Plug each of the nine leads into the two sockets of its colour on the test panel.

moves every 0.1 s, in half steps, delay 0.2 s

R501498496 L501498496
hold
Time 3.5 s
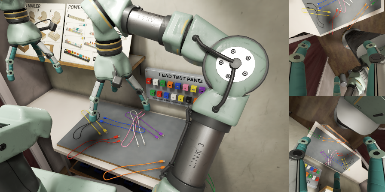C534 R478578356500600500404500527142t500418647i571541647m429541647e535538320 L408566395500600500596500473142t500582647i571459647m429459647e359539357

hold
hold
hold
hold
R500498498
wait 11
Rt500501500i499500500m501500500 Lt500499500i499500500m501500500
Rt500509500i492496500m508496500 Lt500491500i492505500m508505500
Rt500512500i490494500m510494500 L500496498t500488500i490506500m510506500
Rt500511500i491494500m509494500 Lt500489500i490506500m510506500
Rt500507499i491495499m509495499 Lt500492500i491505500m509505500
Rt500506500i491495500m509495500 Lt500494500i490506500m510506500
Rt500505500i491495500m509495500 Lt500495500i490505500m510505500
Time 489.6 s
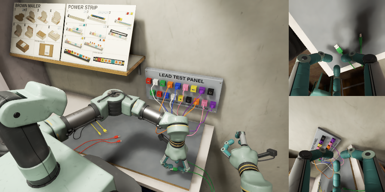C534 R584648382517512598498599488020t500482633i516509633m485509633e571629255 L525684380500600501534499594025t500520633i518490633m482490633e462616411

Re509466512
Re508470510
hold
hold
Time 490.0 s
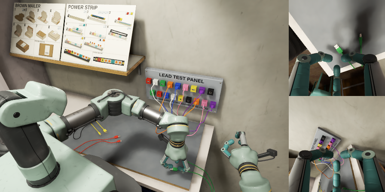C534 R584648382517512598498599488020t500482633i516509633m485509633e572624256 L525684380500600501534499594025t500520633i518490633m482490633e462616411

hold
hold
hold
L495504503498510500500
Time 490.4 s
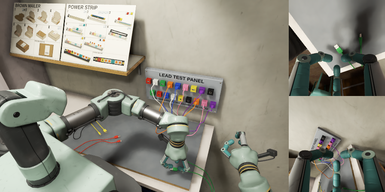C534 R584648382517512598498599488020t500482633i516509633m485509633e573622256 L525684380500600501534499594025t500520633i518490633m482490633e462616411

L492512506498522500500
L487524513498540500500
L484534517500552500500
L481540518500556500500
L484542515500550500500
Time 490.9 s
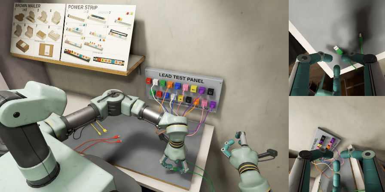C534 R584648382517512598498599488020t500482633i516509633m485509633e573622256 L524686381500600500543500590025t500520633i518490633m482490633e461617412

L490536510500534500500
L493530504
L496522501
L496514501500502500500t500495500i496502500m504502500
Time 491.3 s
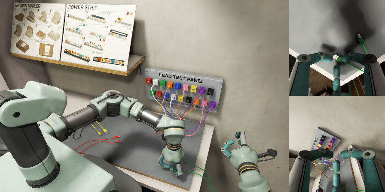C534 R584648382517512598498599488020t500482633i516509633m485509633e573622256 L522692383500600499564500577025t500520633i518490633m482490633e459620413

Li496503500m504503500
Lt500495500i496503500m504503500
R498498500 Lt500496500i496503500m504503500
Lt500501500i499500500m501501500
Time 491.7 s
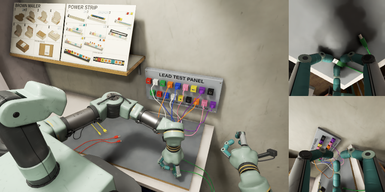C534 R584648382517512598498599488020t500482633i516509633m485509633e573622256 L522695384500600500568500573019t500517633i515491633m484491633e459621413

Lt500499499i497502498m504502498
Lt500498498i496502497m505503497
Lm505503497
hold
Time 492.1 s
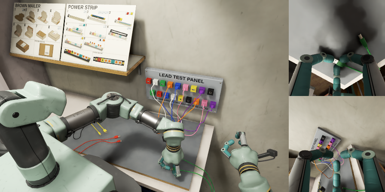C534 R584648382517512598498599488020t500482633i516509633m485509633e573622256 L522695384500600499568500573017t500516633i514492633m485491633e459621413

L496502499
hold
hold
L496500499t500496498i495503497m506504497
L496494499t500495497i494504496m507505495
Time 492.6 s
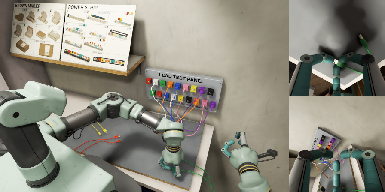C534 R584648382517512598498599488020t500482633i516509633m485509633e573622256 L522695384500600500568500573016t500516632i513492632m486491632e459621413

L496484499m507505496
R494496501 L496470501500502500500
R483498502500498500500 L493450503500510498500t500497499i499501500m503504498
R466502504500496500500e504500511 L490436506499524498500i500500501
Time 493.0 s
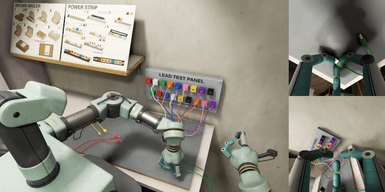C534 R584648382517512598498599488020t500482633i516509633m485509633e573622256 L522695384500600499568500573013t500515631i511494630m487492631e459621413

R438510510502492500500e505506515 L488428516499542496500
R411516514502488499500 L488430532497560495500t500495498i499500501m504506497
R389520518502484499500 L491436549497574495500
R379522519502482499500 L491446564497580495500
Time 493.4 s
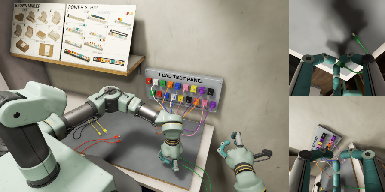C534 R580649383515512598498599488020t500482633i516509633m485509633e573622257 L521687384501600499575500566013t500516632i511494630m487492632e458615415

R374524520502482500500 L492454572495582495500t500495497i499501500m505506496
R374524522502482500500 L493458576495582495500t500494496i498502499m506507495
R374526520502482500500 L493462576495582495500m507508494
R374524520502482499500 L492466578495580495500
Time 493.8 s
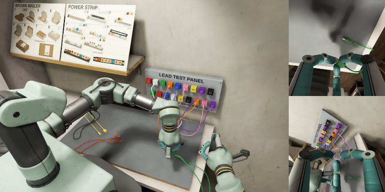C534 R560653386505511599499599489020t500482633i516509633m485509633e574625262 L520677395503600496597498524012t500515633i510494631m487492633e453607419

R372526520502482499500e504538564 L490474580497576497500
R372524520502482500500 L489482582497566497500
R374524520502482500500 L488488571497548497500m507508494
R383522518502482500500 L489492557499530498500
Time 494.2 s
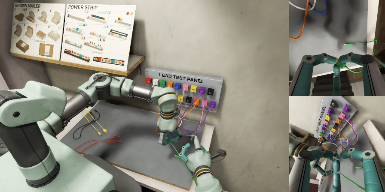C534 R542657389497510599500600490020t500482633i516509633m485509633e574631270 L519673406502600493599497487012t500515632i510494631m487492632e449602422

R404518515500486500500 L492494535500516500500
R428512510500488498500
R455506506
hold
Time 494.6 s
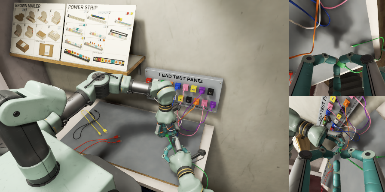C534 R524661392487509599501600491020t500482633i516509633m485509633e573638281 L518671416502600491594495466012t500515632i510494631m487492632e447601423

hold
hold
Li499501500m507509494
hold
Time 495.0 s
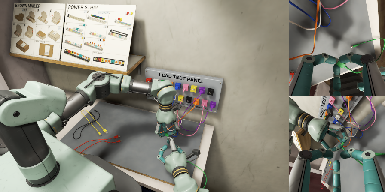C534 R518662393484509598502600491020t500482633i516509633m485509633e573640284 L518671416501600491593496464012t500515632i510494631m487492632e447601422

hold
hold
R500496500
hold
hold
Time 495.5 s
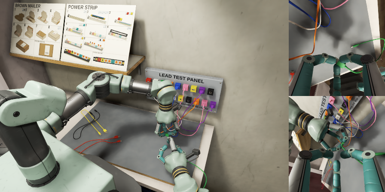C534 R518662393484509598502600491020t500482633i516509633m485509633e573640284 L518671416501600491593496464012t500515632i510494631m487493633e447601422

hold
R498498508494500501500 Lt500493495i500501500m507508493
R500500518484502498500
R500504535472502496500
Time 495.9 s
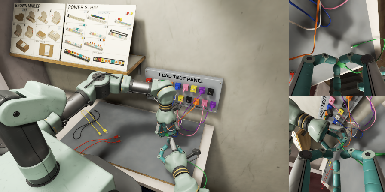C534 R519662393484509598502600491020t500482633i516509633m485509633e573640284 L518671416501600491593496464012t500515632i510494631m487493633e447601422

R502506546464502494500 L496498499
R501508549463502493500
R500508551464502494500
R497512549474500496500 Li501501501
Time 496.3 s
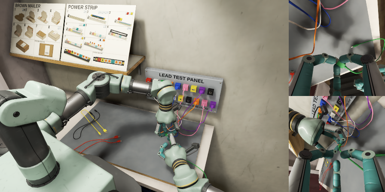C534 R519664398485523596503597477020t500482633i516509633m485509633e574634291 L518671416501600491593496464012t500515632i510494631m487492632e447601422

R495514548
R492516543
R493516537
R495512530
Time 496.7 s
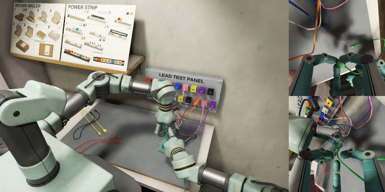C534 R519666406486536592505593464020t500482633i516509633m485509633e575625303 L518671416501600491593496464012t500515632i510494631m487492632e447601422

R495508521
R495502511
hold
hold
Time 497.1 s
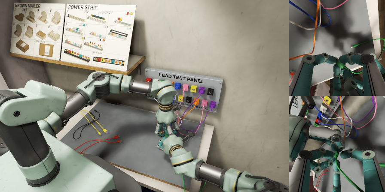C534 R519669411486536592505593464020t500482633i516509633m485509633e573626308 L518671416501600491593496464012t500515632i510494631m487492632e447601422

Rt500504500i496497500m504498500
Rt500505500i495497500
Rt500505500m504498500
Rt500504500i495497499m504498500
Rt500504500i495497499m504498500
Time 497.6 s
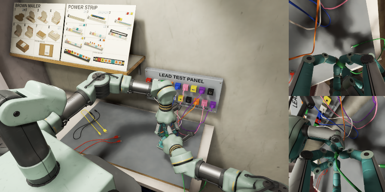C534 R519669411486536592505593464014t500485633i513508633m487507633e573627308 L518671416501600491593496464012t500515632i510494632m487492632e447601422

Rt500504500i499500499m504497500
Ri500500499m502499500
Rt500504497i492496495m506496495
Rt500508494i487492491m511494491
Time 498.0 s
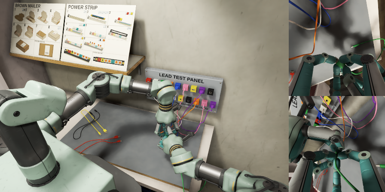C534 R519669411486536592505593464006t500490633i510506634m491505633e573627308 L518671416501600491593496464012t500515632i510494632m487492632e447601422

Rt500505496i492495495m508495494
Rt500506496i493496495m509494493
Rt500507495i491495494m510493492
Rt500508495i490494493m511493491
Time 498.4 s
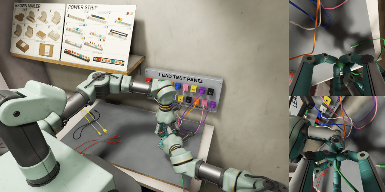C534 R519669411486536592505593464001t500491632i506504631m492505632e573627308 L518671416501600491593496464012t500515632i510494632m487492632e447601422

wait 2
Lt500496498m503505497
Lt500500499i499500500m501500500
Lt500502500i501499500m499499500
Lt500503500i503498500m497499500
Lt500504500i504498500m496499500
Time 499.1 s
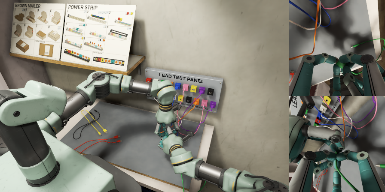C534 R519669411486536592505593464001t500491632i506504631m492505632e573627308 L518671416501600491593496464013t500516632i510494632m487491632e447601422

Lt500505500i508496501m495498500
Lt500503500i509495501
Li507496501m498499500
Li502498500
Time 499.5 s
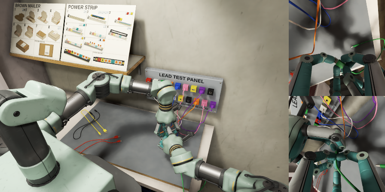C534 R519669411486536592505593464001t500491632i506504631m492505632e573627308 L518671416501600491593496464021t500520632i514492632m483490633e447601422

hold
L496494501i499501500
L494488507
L488480516
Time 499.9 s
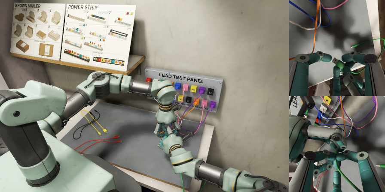C534 R519669411486536592505593464001t500491632i506504631m492505632e573627308 L518671416501600491593496464028t500522632i520488632m481489633e447601422

L476472525
L450468531
L418470536
R495494503502502500500 L385474535
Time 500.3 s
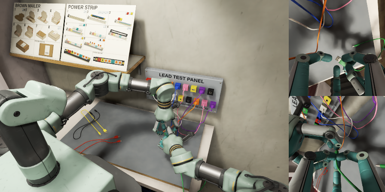C534 R519669411486536592505593464001t500491632i506504631m492505632e573627308 L517669418501600491593496464028t500522632i519489632m481489633e446600423

R490486510504506501500 L360482529502500500500
R482472525510514500500 L341486521504500501500
R474456541516522500500 L331490512506500501500e345492542
R466440560523532499500 L326492509506500501500
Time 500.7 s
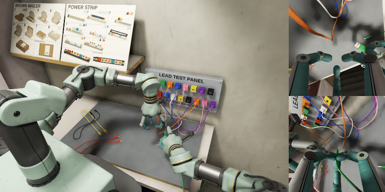C534 R518668412487535593504594465001t500491632i506504631m492505632e573627309 L499665424501600492593496464027t500522632i519489632m481489633e431596430

R458426574529538500500e442550608 L326494509506500501500
R452418583533544499500e424556624 L326494509508500502500
R451412587536546496500t500509494i490494492m512492490e404562630 L326496507508500502500
R451412589536546494500t500510493i488493490m514491489e390560629 L341494504
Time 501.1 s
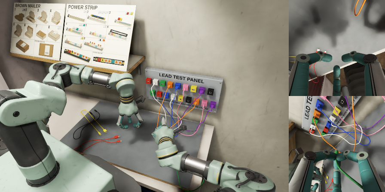C534 R514659422503524597499597476001t500491632i506504631m492505632e568633320 L471664426501600495593497464027t500522632i519489632m481489633e405594436

R455414590535546492500t500511492i487492489m515490487e383550623 L368494502506500501500
R467422591530540493500t500512491i486492488m516490486 L410496500
R485438593524532493500 L451496499
R507452594517524496500t500510493i488493490m514491488
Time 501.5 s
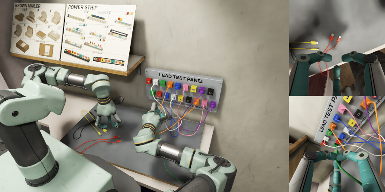C534 R507645437527505596499600495000t500491632i506503631m492505633e552642340 L447664428501600499593499464027t500522632i519489632m481489633e379594434

R525470594t500508494i490494492m512492490
R534480586t500510493i489493491m513492489
R534488574502502499500t500511492i487492489m515491487
R526492555t500512491i486492488m516490486
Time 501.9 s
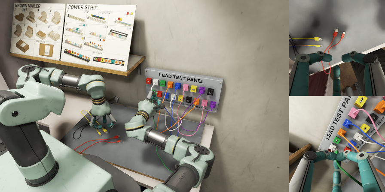C534 R508638452540495592501600504000t500491632i506503631m492505633e539642352 L443664428501600500593499464027t500522632i519489632m481489633e373594433

R518496537
R510496519t500509494i490494492m512492490
hold
hold
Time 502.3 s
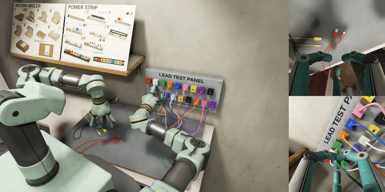C534 R511637461540495591502600505000t500491632i506504631m492505633e536637356 L443664428501600500593499464027t500522632i519489632m481489633e373594433

hold
hold
hold
R501496496 L501498496
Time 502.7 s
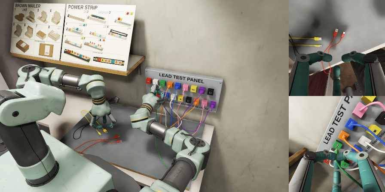C534 R512637462540495591502600505000t500491632i506504632m492505633e536636357 L443664428501600500593499464027t500522632i519489632m481489633e373594433

R503496495 L503498497
hold
hold
hold
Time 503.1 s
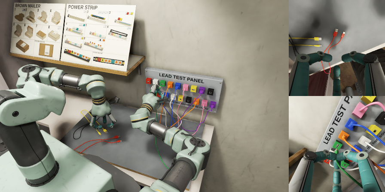C534 R512637462540495591502600505000t500491632i506504632m492505633e536636357 L443664428501600500593499464027t500522632i519489632m481489633e374594433

hold
R503496503495500497500
R508496510488500491500
R513494522480502487500
R516492526477502484500e494446519
